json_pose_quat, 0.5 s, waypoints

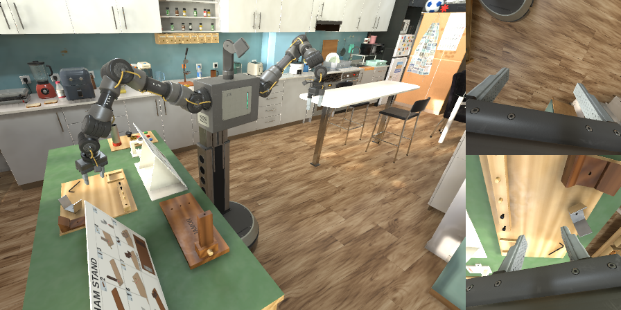R 74 -783 1026, -29 -7 -95, 25 -97 -1, 58. L 344 454 1190, 0 0 -100, 0 100 0, 110. Base. Camera 1154 -877 1638, -67 56 -48, 64 77 1
{"right": {"position": [0.074, -0.783, 1.026], "rotation": [0.017, 0.980, 0.125, -0.151], "gripper": 0.058}, "left": {"position": [0.344, 0.454, 1.190], "rotation": [0.000, 0.000, -1.000, 0.001], "gripper": 0.110}, "base": [0.000, 0.000, 0.000]}

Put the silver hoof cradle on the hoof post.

{"right": {"position": [0.026, -0.898, 0.948], "rotation": [0.000, 0.967, 0.253, -0.002]}, "left": {"rotation": [0.000, 0.000, -1.000, 0.000]}}
